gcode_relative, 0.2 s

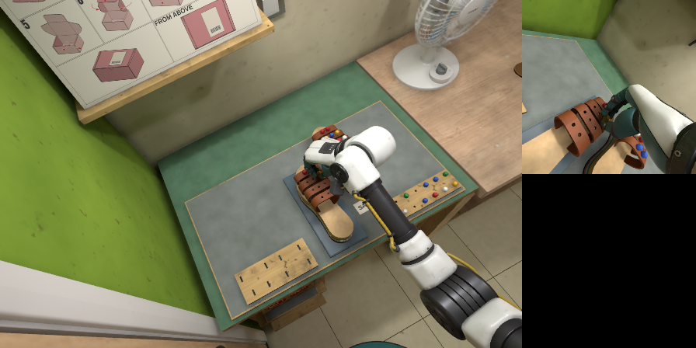R 651 -232 133, 5 2 -100, 95 32 6, 5, tips 15 36 124, 23 55 125, 6 57 125, -10 41 59, -22 40 54. Base. Camera 338 22 896, 47 -16 -87, -58 -79 -17

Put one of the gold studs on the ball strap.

G91 G1 X0.3 Y-1.1 Z-2.0 A0.0 B0.0 C0.0 S0.0
M100 (thumb) 0.3 1.0 -0.2
M100 (middle) 0.2 -2.3 -0.8
M100 (ring) 0.1 0.6 -1.4
M100 (little) 0.7 1.0 -1.6
